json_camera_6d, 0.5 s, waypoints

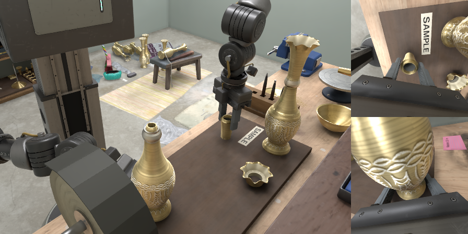R -50 194 715, 82 57 0, -36 52 -78, 76. L 152 11 917, -2 83 56, 50 50 -71, 45. Camera 596, 2 -83 -56
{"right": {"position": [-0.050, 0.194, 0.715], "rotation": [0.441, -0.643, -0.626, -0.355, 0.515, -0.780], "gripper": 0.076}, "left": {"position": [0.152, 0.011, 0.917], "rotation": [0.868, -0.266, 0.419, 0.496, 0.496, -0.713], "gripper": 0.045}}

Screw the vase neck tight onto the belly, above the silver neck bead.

{"right": {"position": [-0.050, 0.194, 0.715], "rotation": [0.439, -0.645, -0.625, -0.355, 0.515, -0.780], "gripper": 0.066}, "left": {"position": [0.152, 0.002, 0.910], "rotation": [0.866, -0.268, 0.422, 0.499, 0.495, -0.711], "gripper": 0.033}}
